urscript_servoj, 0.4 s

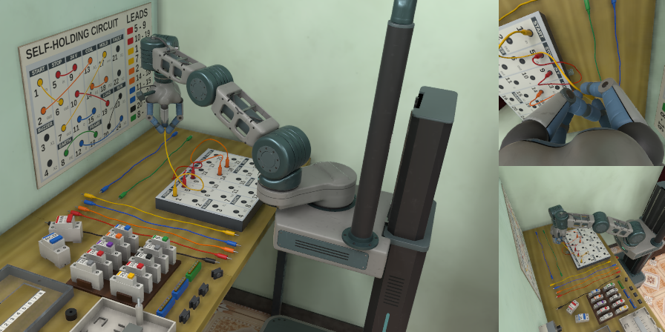R joints -48 65 58 32 66 90 -22, 614 -83 142, 0 0 -100, 48 -88 0, 0, tips 0 28 121, 9 0 156, 0 41 158, -11 0 157. Torso joints 587. Base. Camera -162 1314 870, 29 -83 -47, -93 -36 6
servoj([-0.8375, 1.1322, 1.0081, 0.5625, 1.1534, 1.5675, -0.3765])
rq_move(255)
set_thumb([0.000, 0.028, 0.121])
set_index([0.009, 0.000, 0.156])
set_middle([0.000, 0.041, 0.158])
set_ring([-0.011, 0.000, 0.157])
set_torso([0.587])
set_base([0.000, 0.000, 0.0000])

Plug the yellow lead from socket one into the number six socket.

servoj([-0.9663, 1.3487, 0.9455, 0.6276, 0.8361, 1.5668, 0.0223])
set_index([-0.005, 0.000, 0.149])
set_ring([0.002, 0.000, 0.150])
set_torso([0.585])
set_base([0.000, 0.000, 0.0004])
